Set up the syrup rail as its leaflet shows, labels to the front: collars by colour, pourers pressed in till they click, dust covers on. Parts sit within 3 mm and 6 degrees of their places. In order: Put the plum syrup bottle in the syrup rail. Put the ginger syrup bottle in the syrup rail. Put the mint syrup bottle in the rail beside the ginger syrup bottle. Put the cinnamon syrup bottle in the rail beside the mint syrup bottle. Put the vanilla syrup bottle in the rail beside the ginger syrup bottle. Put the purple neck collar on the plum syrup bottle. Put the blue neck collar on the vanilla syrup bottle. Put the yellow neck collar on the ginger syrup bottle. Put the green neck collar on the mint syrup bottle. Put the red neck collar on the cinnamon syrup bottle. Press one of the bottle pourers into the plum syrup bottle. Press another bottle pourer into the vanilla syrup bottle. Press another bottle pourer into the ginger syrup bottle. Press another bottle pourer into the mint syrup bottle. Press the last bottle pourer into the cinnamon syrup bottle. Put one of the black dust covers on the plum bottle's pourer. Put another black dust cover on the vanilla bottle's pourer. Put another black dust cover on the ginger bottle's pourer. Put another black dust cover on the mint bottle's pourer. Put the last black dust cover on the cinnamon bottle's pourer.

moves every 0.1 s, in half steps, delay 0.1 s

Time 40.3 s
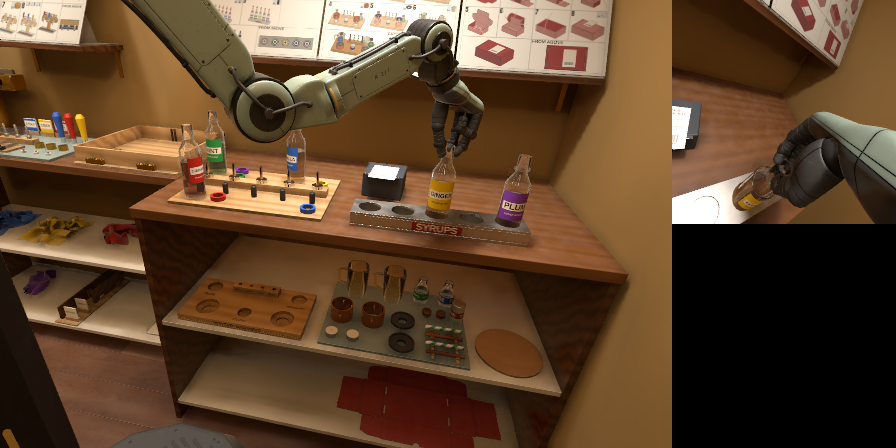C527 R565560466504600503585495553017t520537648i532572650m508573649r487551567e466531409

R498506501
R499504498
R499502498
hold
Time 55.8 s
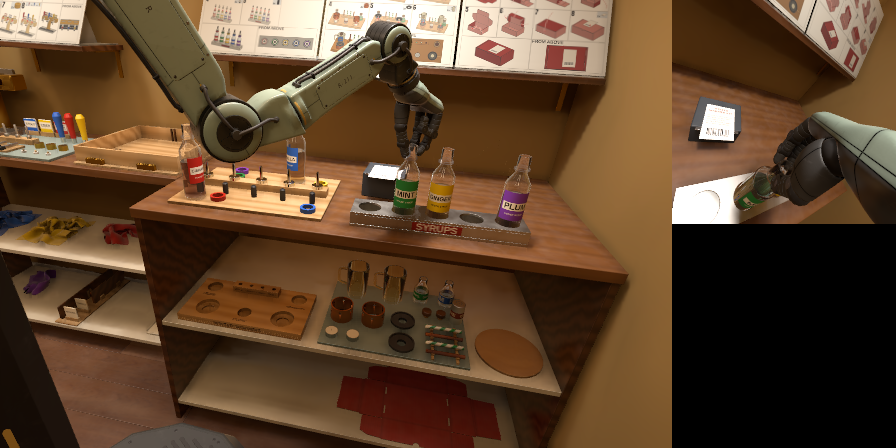C527 R544561470503600503579496562017t520537649i531572650m508574650r487552567e453539406

hold
hold
R498504501t502513496i498493498m500494497
Rt500499500i500499500m500499500
Ri500501500m500501500
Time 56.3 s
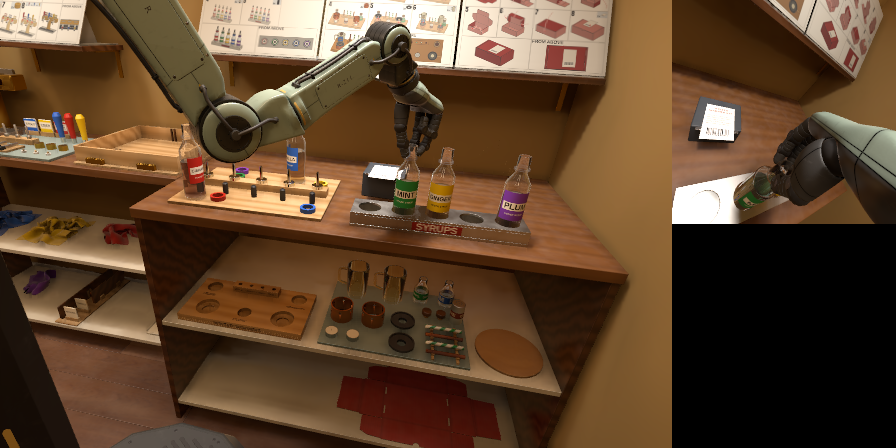C527 R544561470504600503579495562017t520537649i531572650m508574650r487552567e453539406

hold
Rt500500499i500501500m500501500
R500502500t500499500i500501500m500501500
Rt500496500i500505500m500505500r500500501
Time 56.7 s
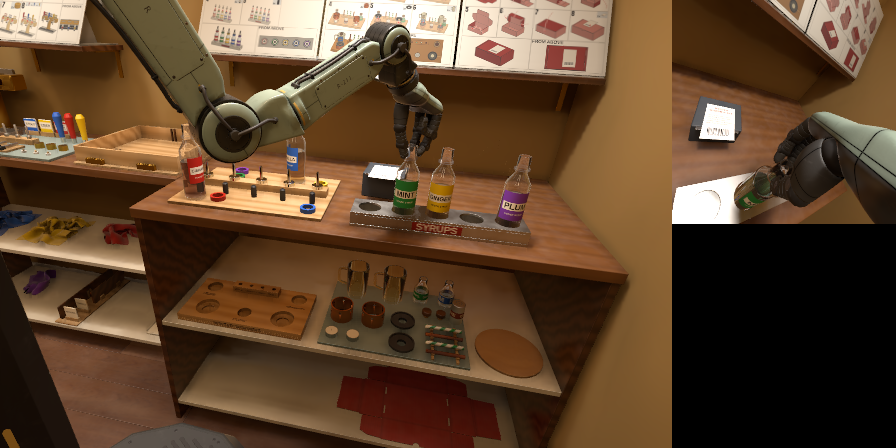C527 R544562470503600503579496562021t519535648i532574650m508576650r487552567e453539406

Rt500495500i499507499m500506499r500498505
Rt500498500i499505500m500505500r500499506
Rm500501500r500499506
Rr500499506
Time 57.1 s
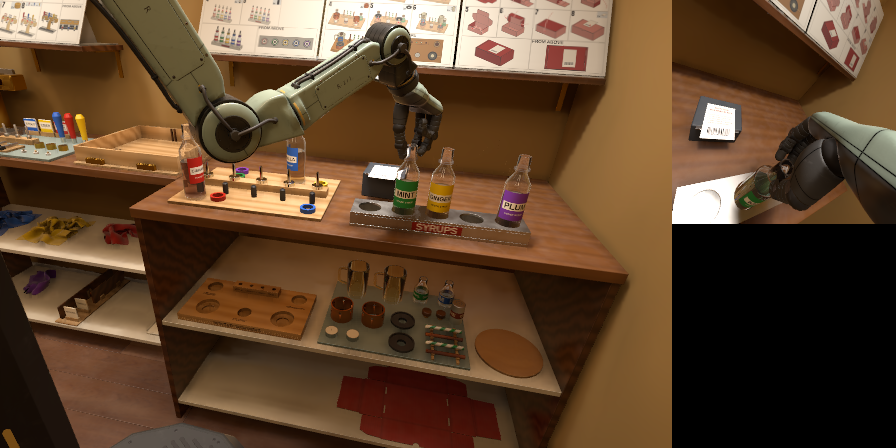C527 R544562470503600503579496562031t519531648i531581650m508582649r487551573e453539406

Ri500499500r500498505
Rm500499500r500498504
hold
hold
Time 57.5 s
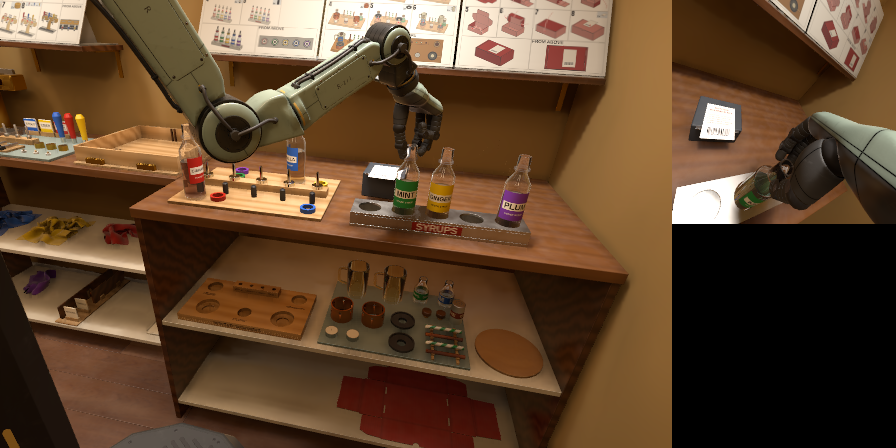C527 R544562470503600503579496562030t519532648i531580650m508580649r487548579e453539406

R500486500t500496500i500504500m500504500r500500501
R498470501t500495500i500505500m500505500
R491454501500496500500t500496500
R479448503500492500500
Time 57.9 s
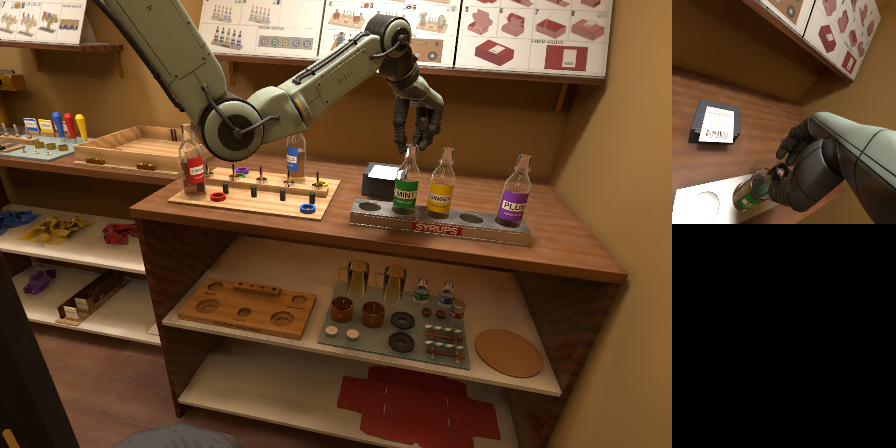C527 R543556470504600503578495563038t519527649i531585650m508585649r487548580e454538407

R451452508500486500500
R422460513498478501500
R403472517498472501500
R397484519501470502500
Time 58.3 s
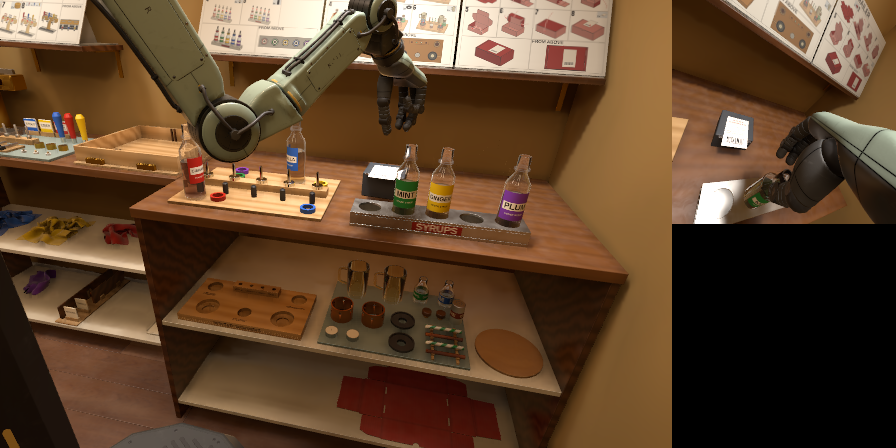C527 R531547472504600503569495572039t519527648i531585650m508585650r487548580e452539407

R397494518499468503500
R397498518499468503500
R397500518499468503500
R396502520499468503500
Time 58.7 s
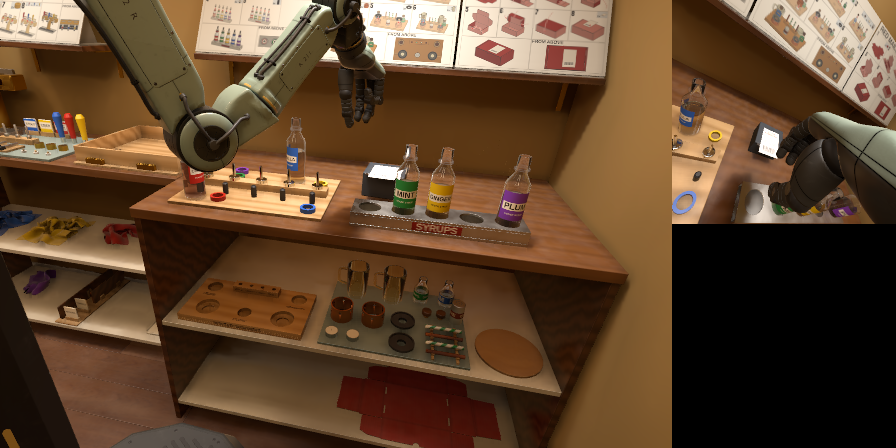C527 R505546477503600504548495588039t519527648i531585650m508585650r487548580e441544405

R394504521499468503500
R395504518501468502500
R395504518501468502500
R396504520499468503500
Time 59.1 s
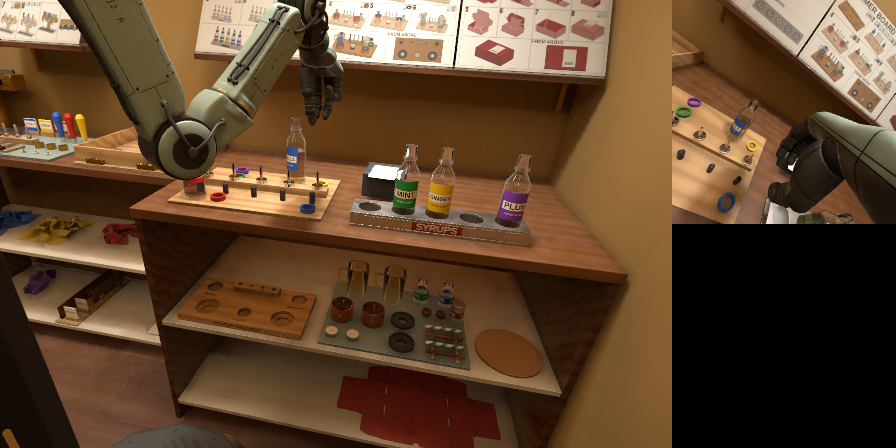C527 R482546481502600504525495597039t519527648i531585650m508585650r487548580e432546402

R397504518499470503500
R396502520499468503500
R396504520499468503500
R397504519501468502500
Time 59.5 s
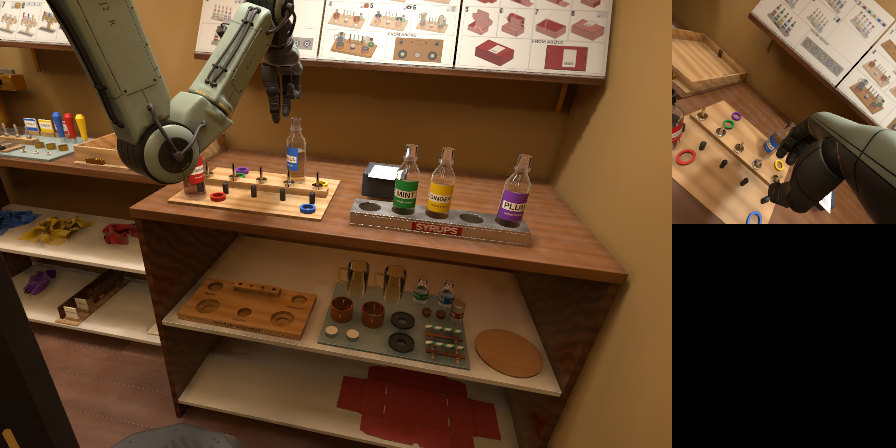C527 R459547485501600504502496600039t519527648i531585650m508585650r487548580e425548401

R395504518501468502500
R396502520499470503500
R396502520499470503500
R396504520499468503500
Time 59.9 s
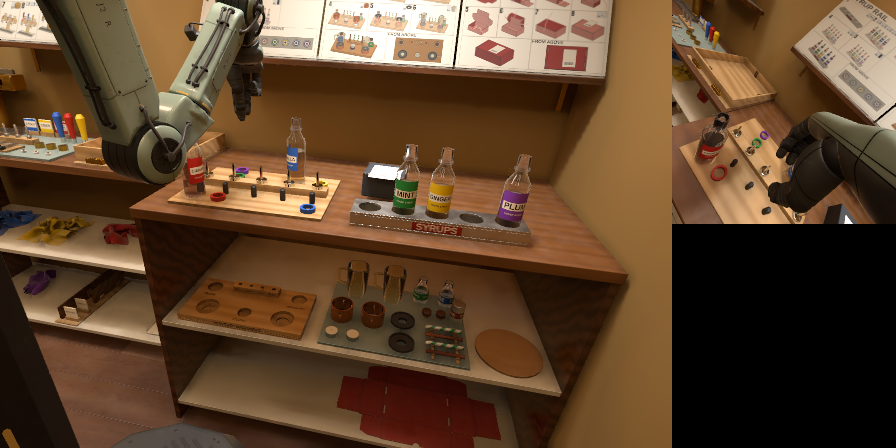C527 R438547489500600504481496598039t519527648i531585650m508585650r487548580e421548401

R396506520502468503500
R398506520502468503500
R403506517499470503500
R414508516499474503500
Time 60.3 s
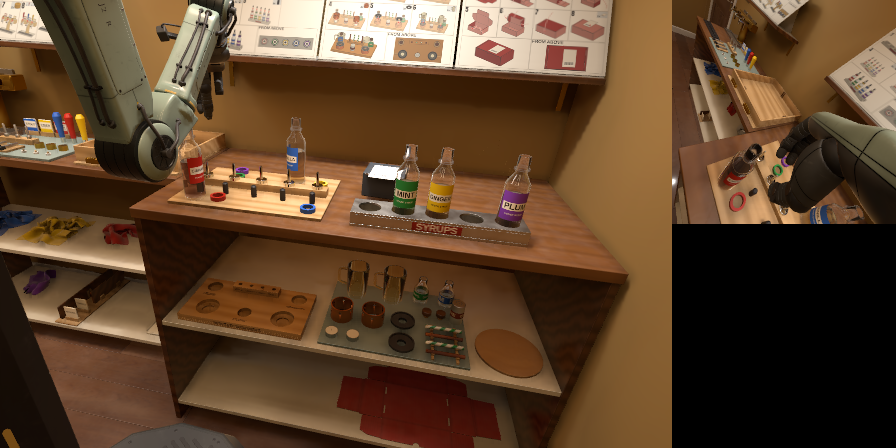C527 R413548493499600503456496590039t519527648i531585650m508585650r487548580e417548403

R440512512501482502500
R465512507501490502500
R485506502
hold
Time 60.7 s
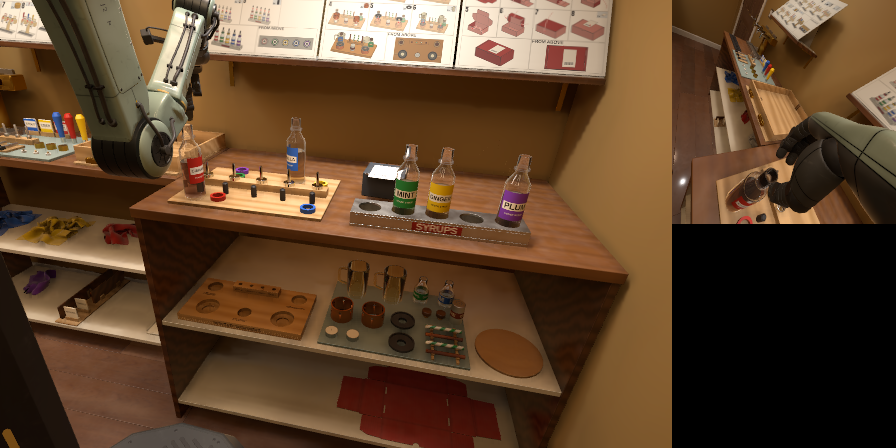C527 R404550495498600503448496585039t519527648i531585650m508585650r487548580e415548404

hold
hold
hold
R498514501
R498528501
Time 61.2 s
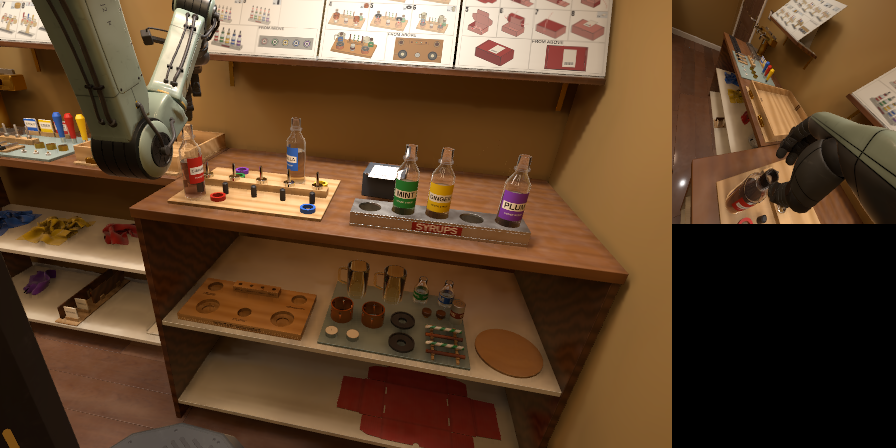C527 R404550495498600504448496585039t519527648i531585650m508585650r487548580e415548403

R499534498
R500534500
R500532500
R500526500
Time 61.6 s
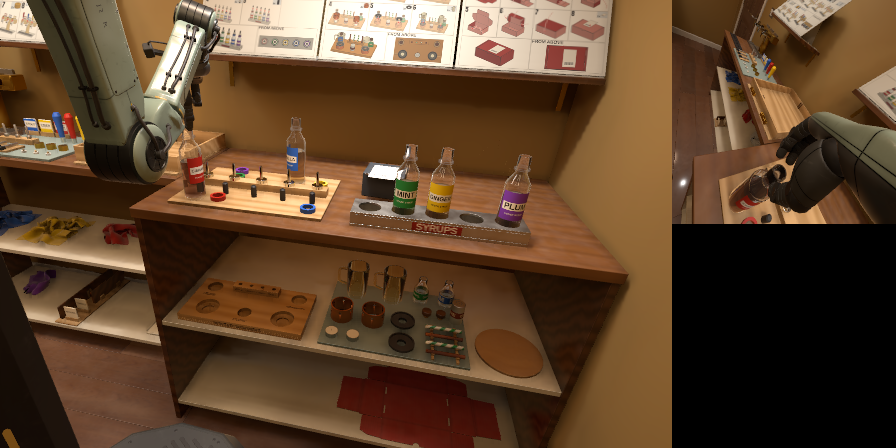C527 R403558495498600503448496585039t519527648i531585650m508585650r487548580e414549398

R502516499
hold
R500500500
hold
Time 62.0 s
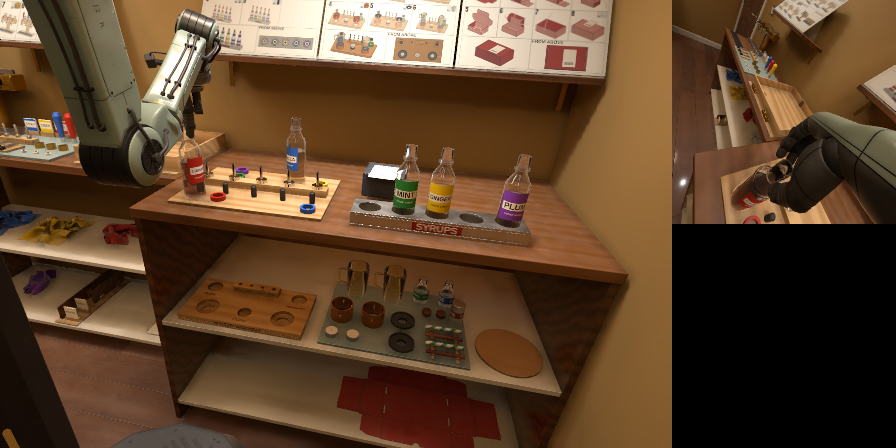C527 R404561495498600504448496585039t519527648i531585650m508585650r487548580e414549397

Rt500502500i500498500m500499500
Rt500506500i500494500m500496500
hold
Ri500494500m500496500
Rt500504500i500494500m500496500
Ri500494500m500496500
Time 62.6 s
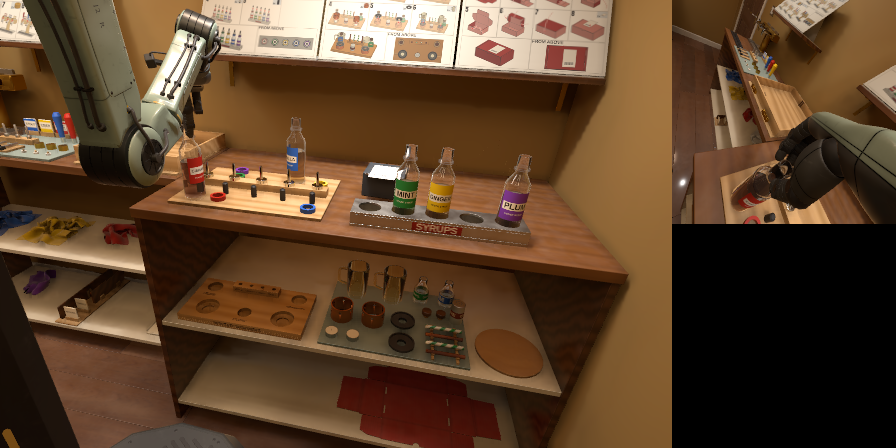C527 R404561495498600504448496585027t519533649i531578650m508581650r487548580e414549397

Rt500504500i500494500m500496500
Rt500499500i500494500m500496500
Ri500499499m500496500
Rm500496500
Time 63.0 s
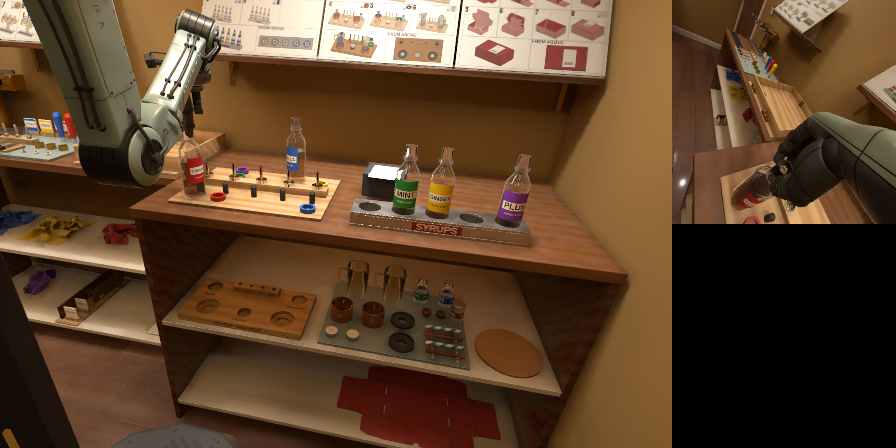C527 R404561495498600504448496585021t519534649i531573651m508576650r487548580e414549397

Rm500496500
Rt500502500m500501500
Rt501511497i499495499m500497498r500500498
Rt502521494i498490497m500492496r500500496
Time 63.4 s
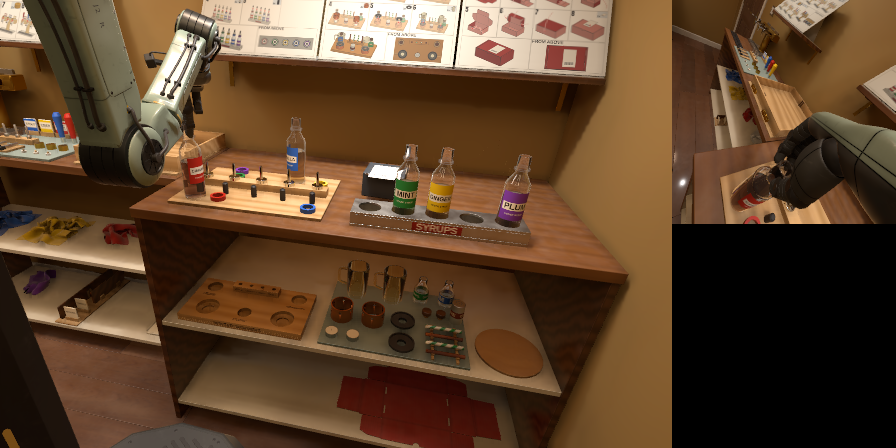C527 R403561495498600504448496585021t519534649i531573650m508574650r487548580e414549397

Rt502522493i498488496m499489495
Rt502517495i498490497m499492497r500500496
Rr500500497
Rr500500497
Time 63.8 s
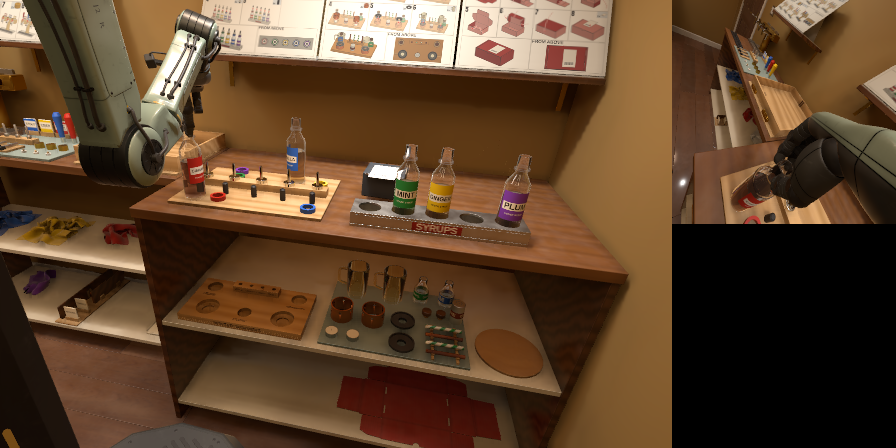C527 R403561495498600504448496585017t519536648i531572650m508573649r487548575e414549397

Rr500501497
hold
R500494500t501517495r500501497
R502488499500504500500
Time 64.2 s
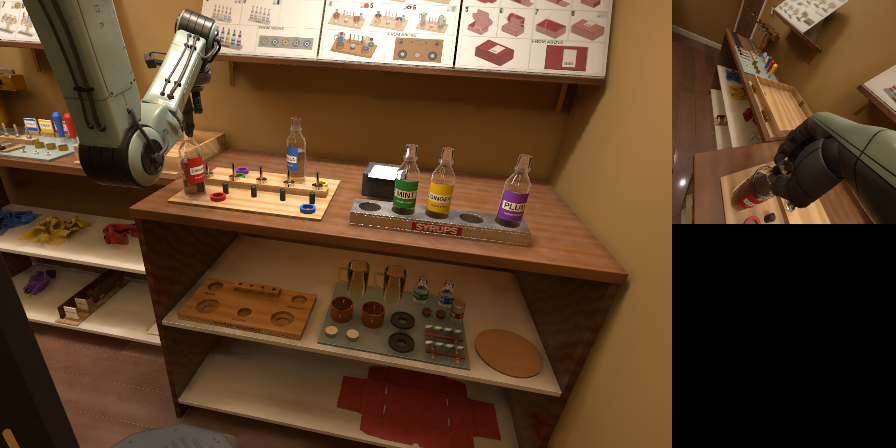C527 R403561495498600504448496585018t519536648i531572650m507573649r487549571e414549397

R506472499500510500500t502518495m500492497r500501497
R512458497500514500500t502521494i498489496m500490496
R525446495500520500500t503523493i498488496m500489495r500501498
R542446492500526500500t503524492i498487495r500501499
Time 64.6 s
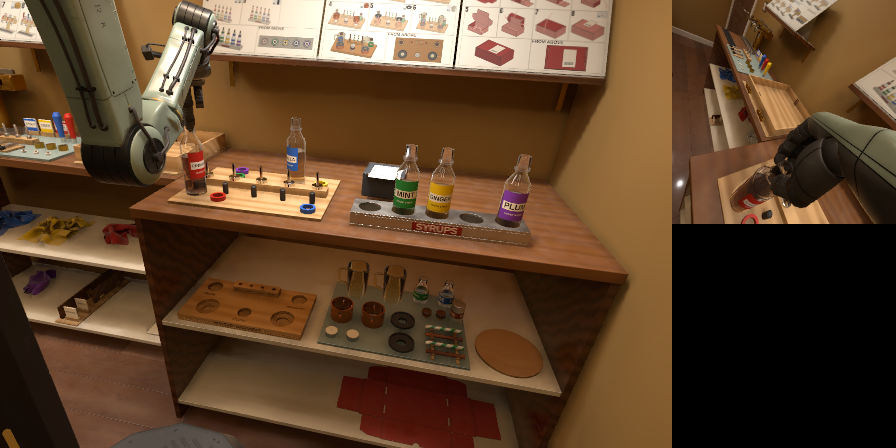C527 R406555495498600504455496589017t519536648i530572650m508573649r487550568e415549399

R561454490500530500500
R578464487500530500500
R592478483499530498500
R600490481499530498500
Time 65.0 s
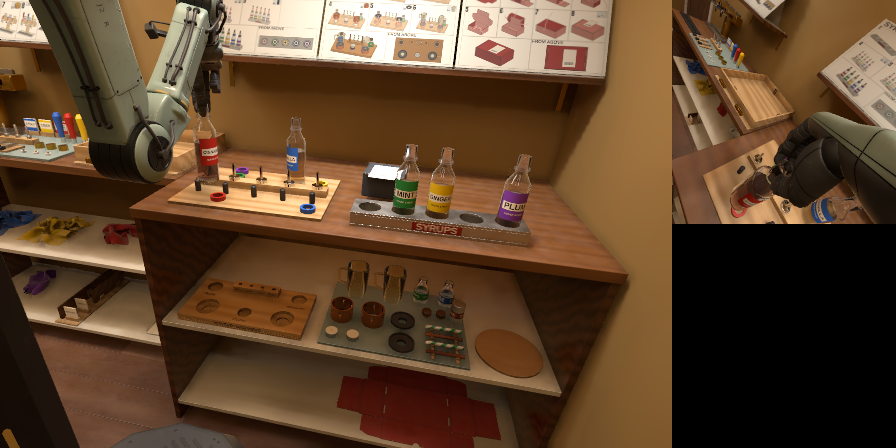C527 R421546492498600505477495597017t519536648i531572650m508573649r487551567e417549401

R603496481499530498500
R603496481499530498500
R604498480499530498500
R604500480499528498500
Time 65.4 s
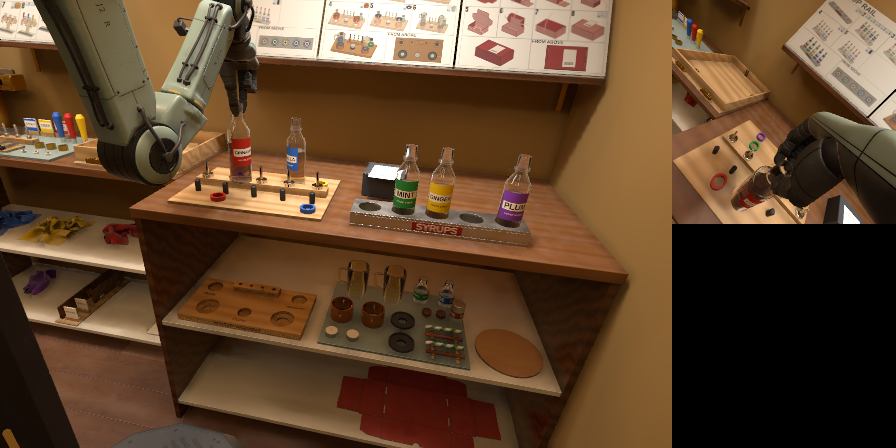C527 R441545489499600505497495600017t519536648i531572650m508573649r487551567e420549400

R605500482499528498500
R605498482499530498500
R604498483501530497500
R605498482501530497500
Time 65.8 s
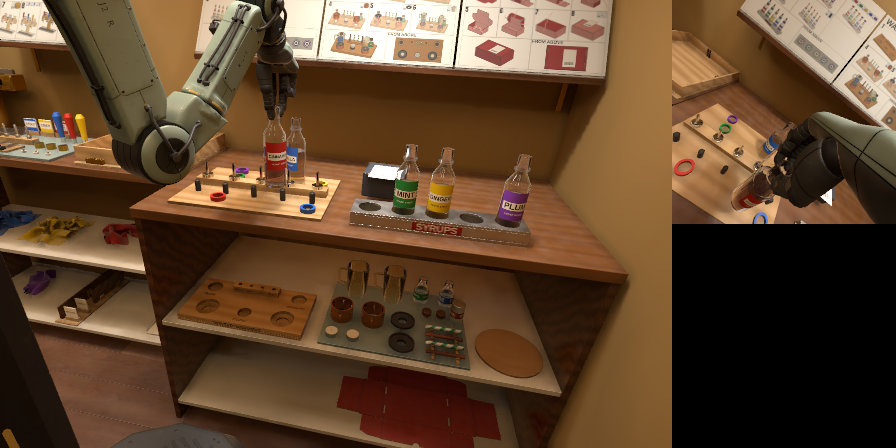C527 R467546484500600504522496597017t519536648i531572650m508573649r487551567e427547401

R604498480499530498500
R604498480499530498500
R605498482498528497500
R604498483499528498500
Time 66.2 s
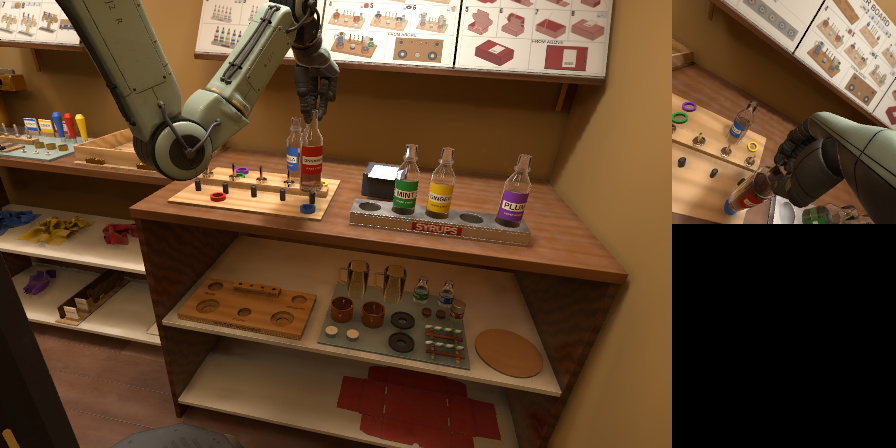C527 R490546480501600504544496590017t519536648i531572650m508573649r487551567e435545404

R602500484501530497500
R598502485501528497500
R586506484499526498500
R572510488499522498500
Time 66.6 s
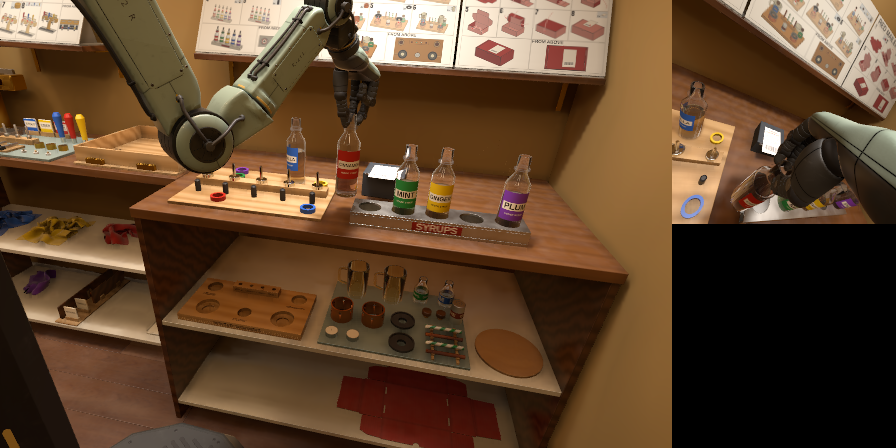C527 R513547476501600504562496578017t519536648i531572650m508573649r487551567e444542406

R552514493501518497500
R534514494500512496500
R517508497501506497500
R506504499499504498500
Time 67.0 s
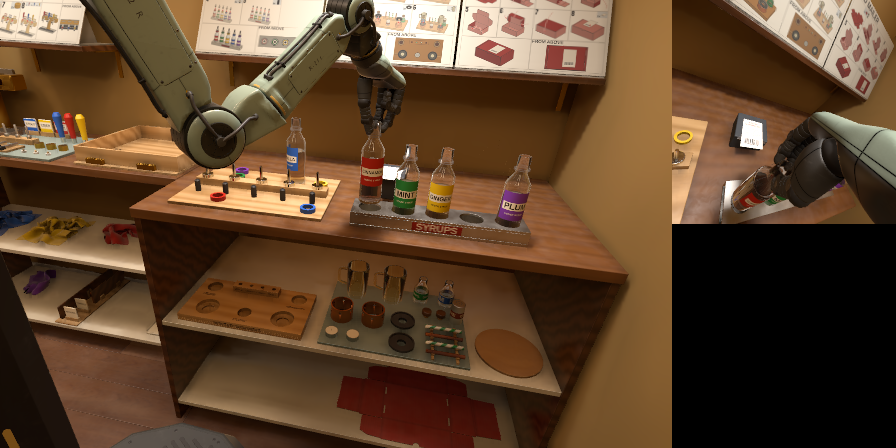C527 R523550474502600503570496571017t519536648i531572650m508573649r487551567e445542406

R500500500499502498500
hold
hold
hold
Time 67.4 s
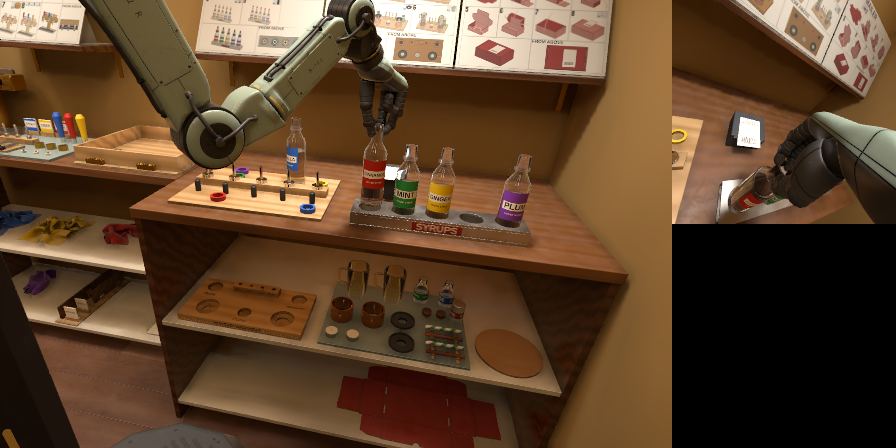C527 R524551474503600503572496570017t519536648i531572650m508573649r487551567e445542406

hold
R499498498
R499500498
R497502499
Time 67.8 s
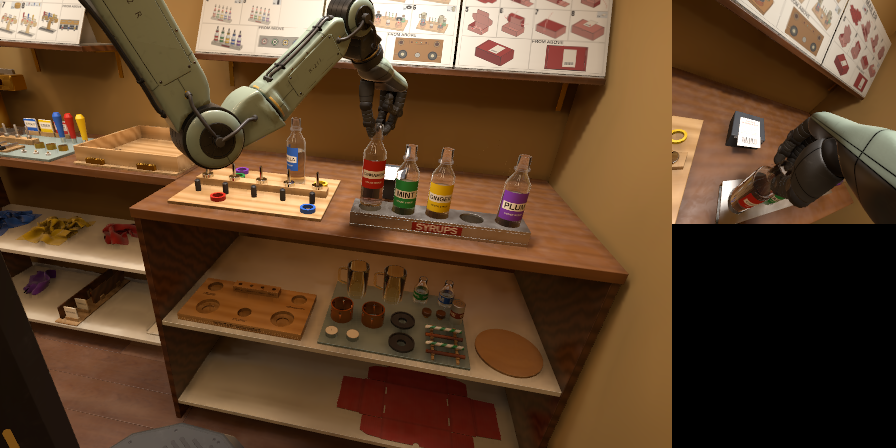C527 R524551474503600503572496570017t519536648i531572650m508573649r487551567e445542406

R497502499
R499504498
R499504498
R499504498
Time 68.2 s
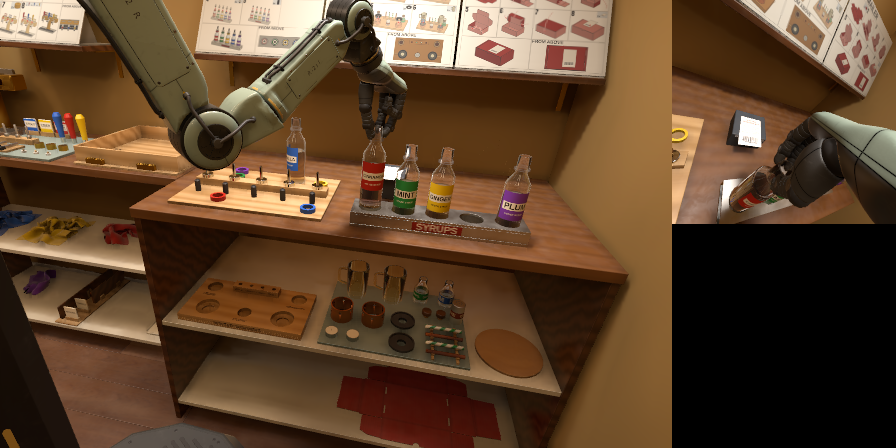C527 R523553474503600503572496570017t519536648i531572650m508573649r487551567e444542405

R499506498500502500500
R498508501500508500500
R498508501500516500500
R500506500500520500500
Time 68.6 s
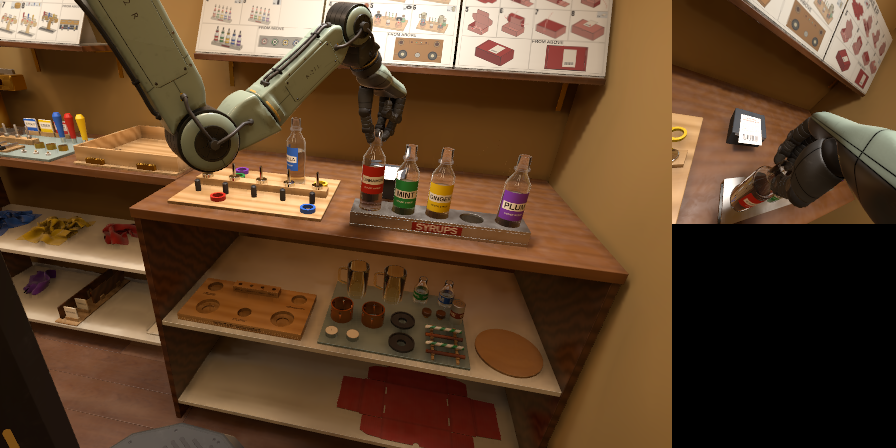C527 R523555474503600503575496567017t519536648i531572650m508573649r487551567e442543405

R499506498502520499500
R499508498501516497500
R499508498
R500506500
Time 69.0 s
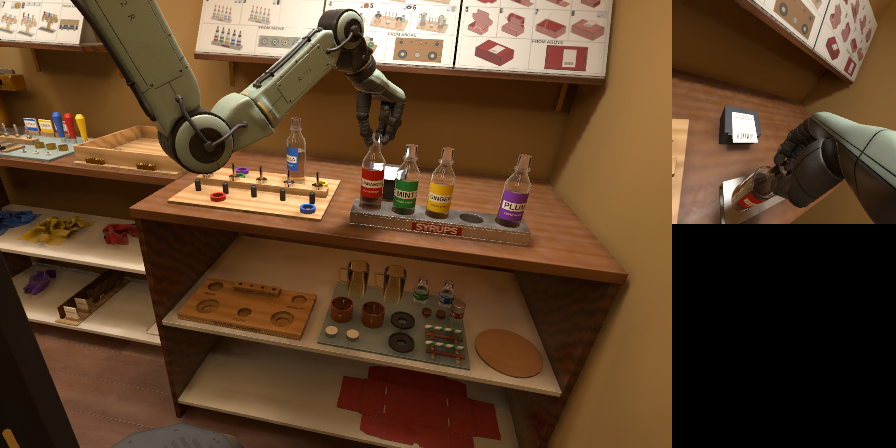C527 R523557474504600503582495557017t519536648i531572650m508573649r487551567e440544405

R500508500
R500508500
R500506500
R500506500500500500500
